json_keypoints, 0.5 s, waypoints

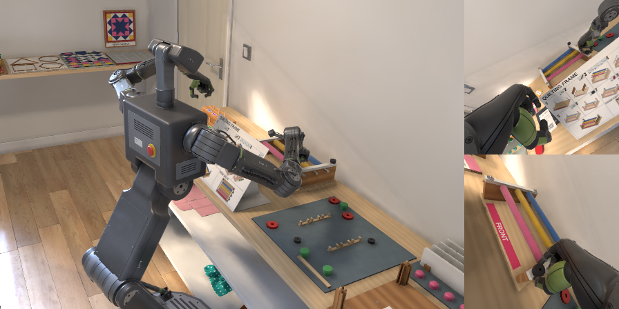R 612 -126 927, 0 0 -100, 96 30 0, 12, tips 13 27 125, 16 65 125, 7 45 70, -10 41 62, -22 41 56. L 400 269 1168, 0 -1 -100, -96 27 0, 16, tips 17 -26 107, 17 -69 108, 6 -44 74, -10 -40 66, -22 -39 60. Base. Camera -839 -1244 1857, 62 65 -44, 74 -67 6
{"right": {"points": [611.8, -126.2, 1047.1, 596.1, -130.8, 927.2, 627.0, -121.2, 927.1], "thumb": [13.2, 27.3, 124.6], "index": [16.4, 64.7, 125.0], "middle": [6.7, 44.6, 70.5], "ring": [-9.8, 41.0, 62.3], "little": [-21.9, 40.9, 55.9]}, "left": {"points": [400.1, 269.9, 1287.6, 382.7, 273.6, 1167.6, 417.0, 264.0, 1167.6], "thumb": [16.8, -25.8, 106.6], "index": [16.9, -68.9, 108.1], "middle": [6.4, -43.8, 73.8], "ring": [-9.9, -40.3, 66.0], "little": [-21.6, -39.1, 59.9]}, "base": [0.0, 0.0, 0.000]}

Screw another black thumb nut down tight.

{"right": {"points": [611.8, -126.2, 1047.6, 593.0, -131.6, 927.7, 630.0, -120.2, 927.6], "thumb": [11.1, 23.9, 124.8], "index": [19.8, 68.7, 125.1], "ring": [-9.8, 41.0, 61.9], "little": [-21.5, 40.9, 55.6]}, "left": {"points": [400.0, 269.8, 1287.6, 382.6, 273.7, 1167.6, 416.9, 264.1, 1167.6], "thumb": [16.7, -25.8, 106.6], "index": [17.0, -68.6, 108.2], "middle": [6.5, -43.9, 73.9], "ring": [-10.0, -39.7, 65.7], "little": [-20.6, -39.1, 59.4]}}
